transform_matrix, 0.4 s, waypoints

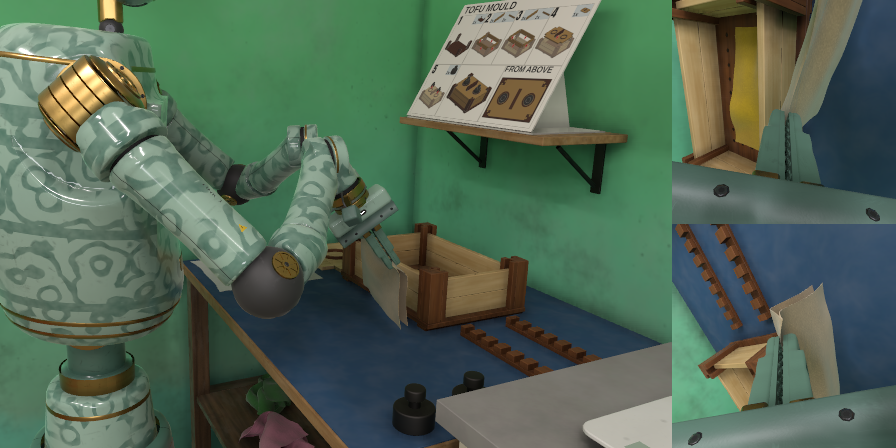R 502 -97 989, 57 0 -82, -82 0 -57, 2. L 500 100 991, 57 0 -82, -82 0 -57, 2. Base. Camera 180 -1119 1307, 21 95 -23, 98 -21 2
right matrix: 0.002 -0.820 0.572 0.502 -1.000 -0.002 0.000 -0.097 0.001 -0.572 -0.820 0.989; gripper: 0.002
left matrix: 0.002 -0.819 0.574 0.500 -1.000 -0.003 -0.001 0.100 0.002 -0.574 -0.819 0.991; gripper: 0.002
base: 0.000 0.000 0.000

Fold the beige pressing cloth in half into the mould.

right matrix: 0.001 -0.820 0.572 0.502 -1.000 -0.002 -0.001 -0.096 0.001 -0.572 -0.820 0.990; gripper: 0.001
left matrix: 0.002 -0.819 0.574 0.500 -1.000 -0.003 -0.001 0.101 0.003 -0.574 -0.819 0.992
base: 0.000 0.000 0.189
